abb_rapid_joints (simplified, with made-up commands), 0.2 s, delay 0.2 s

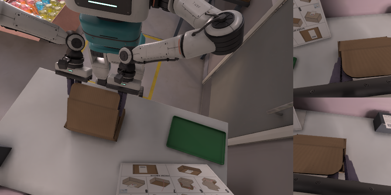R joints 112 15 -130 132 -130 73 137, 429 -101 922, 60 -7 -79, -16 -99 -3, 15. L joints 110 26 -130 131 -138 65 119, 452 101 922, 60 -7 -79, -7 -100 3, 2. Torso joints 390. Base. Camera 643 170 1548, -41 6 -91, -11 99 12
T_ROB_R: MoveAbsJ [112.3,15.3,-130.0,131.6,-129.6,73.3,136.8], v10, fine, tool0;
T_ROB_R: g_MoveTo 14.5;
T_ROB_L: MoveAbsJ [110.3,26.3,-130.2,131.3,-138.2,65.0,118.7], v10, fine, tool0;
T_ROB_L: g_MoveTo 2.3;
Set_torso [389.9];
Set_base [0.0,0.0,0.0];

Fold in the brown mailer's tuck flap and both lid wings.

T_ROB_R: MoveAbsJ [112.0,14.9,-129.4,132.3,-129.3,74.3,137.4], v40, fine, tool0;
T_ROB_R: g_MoveTo 17.3;
T_ROB_L: MoveAbsJ [110.4,26.2,-130.2,130.9,-137.4,64.5,118.1], v10, fine, tool0;
T_ROB_L: g_MoveTo 4.4;
Set_base [0.1,0.1,0.0];
